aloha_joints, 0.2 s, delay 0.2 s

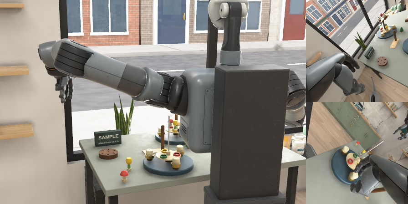R joints 43 41 -45 112 85 -74 -49, 479 1 112, 10 6 -99, -34 94 2, 34, tips 17 22 123, 26 72 125, 6 72 125, -13 40 67. L joints 72 127 -74 109 125 -52 -21, 459 528 312, 1 0 -100, -96 27 -1, 48, tips 17 -15 124, 26 -79 125, 6 -79 125, -13 -40 67. Torso joints 675. Base. Camera -1097 447 670, 96 -17 -24, -17 -98 1
[1.259, 2.222, -1.293, 1.904, 2.189, -0.907, -0.372, 0.50, 0.017, -0.015, 0.124, 0.026, -0.079, 0.125, 0.006, -0.079, 0.125, -0.013, -0.040, 0.067, 0.745, 0.712, -0.781, 1.950, 1.485, -1.300, -0.856, 0.36, 0.017, 0.022, 0.123, 0.026, 0.072, 0.125, 0.006, 0.072, 0.125, -0.013, 0.040, 0.067, 0.675, 0.000, 0.000, 0.000]

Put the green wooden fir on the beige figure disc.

[1.259, 2.222, -1.293, 1.904, 2.190, -0.907, -0.373, 0.50, 0.017, -0.015, 0.124, 0.027, -0.079, 0.125, 0.006, -0.080, 0.125, -0.013, -0.040, 0.066, 0.842, 0.644, -0.748, 1.628, 1.463, -1.251, -0.986, 0.35, 0.017, 0.022, 0.123, 0.026, 0.073, 0.125, 0.006, 0.072, 0.125, -0.013, 0.040, 0.066, 0.675, 0.000, 0.000, 0.000]
